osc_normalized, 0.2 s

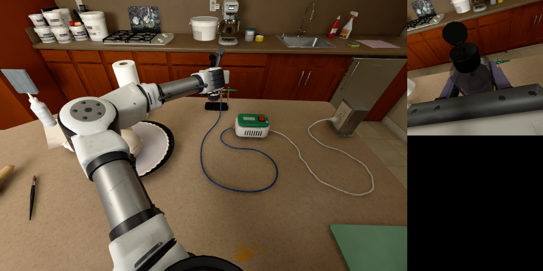R 992 -46 1162, 94 -6 -34, -6 -100 1, 53. Base. Head 0 42. Camera 254 -1 1477, 74 0 -67, 0 -100 0

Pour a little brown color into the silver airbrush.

[0.000, 0.000, 0.000, 0.000, 0.000, 0.000, 0.09, -0.005, -0.144, 0.006, 0.000, 0.000]
